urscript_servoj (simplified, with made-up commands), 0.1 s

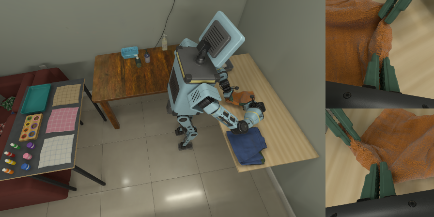R joints 62 34 -65 77 -74 73 -83, 458 -108 887, -24 69 -68, 94 34 1, 4. L joints 66 19 -89 111 -152 71 55, 393 -54 887, 44 -36 -82, -64 -76 -1, 4. Torso joints 505. Base. Camera -341 -901 2207, 5 55 -83, 99 -15 -4
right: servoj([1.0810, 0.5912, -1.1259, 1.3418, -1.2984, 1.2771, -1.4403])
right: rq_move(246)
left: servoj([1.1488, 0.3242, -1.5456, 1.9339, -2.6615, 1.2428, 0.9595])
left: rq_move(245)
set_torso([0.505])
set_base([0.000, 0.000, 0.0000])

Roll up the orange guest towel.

right: servoj([1.0555, 0.6139, -1.1247, 1.3489, -1.2975, 1.2708, -1.4673])
right: rq_move(255)
left: servoj([1.1230, 0.2957, -1.5604, 1.9071, -2.6969, 1.2399, 0.9740])
left: rq_move(255)
